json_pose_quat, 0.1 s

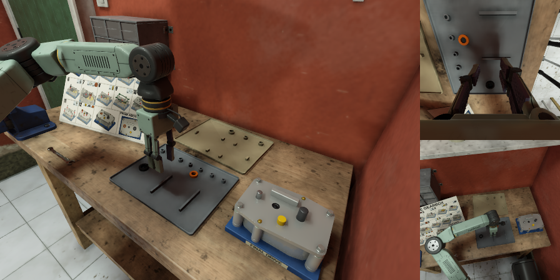R 595 -206 82, 0 -1 -100, -99 13 0, 41. Base. Camera 250 -512 432, 76 37 -54, 46 -89 4
{"arm": {"position": [0.595, -0.206, 0.082], "rotation": [0.002, 0.660, -0.751, 0.002], "gripper": 0.041}, "base": [0.000, 0.000, 0.000]}

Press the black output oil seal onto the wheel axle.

{"arm": {"position": [0.602, -0.152, 0.075], "rotation": [0.001, 0.660, -0.751, -0.002]}}
